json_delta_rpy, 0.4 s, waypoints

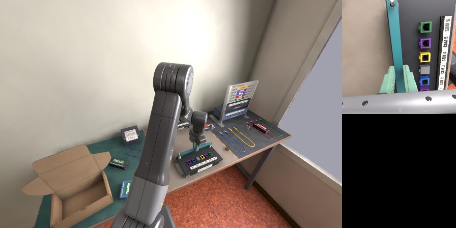R 379 -408 74, 0 0 -100, -100 -1 0, 15. Base. Camera -88 -38 731, 75 -33 -57, -40 -92 0

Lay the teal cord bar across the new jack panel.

{"arm": {"position": {"x": 0.1, "y": 0.1, "z": -1.5}, "rotation": {"roll": -0.1, "pitch": -0.5, "yaw": 0.0}, "grip": 0.23}, "base": {"forward": 0.0, "left": -0.2, "turn_left": 0.0}}
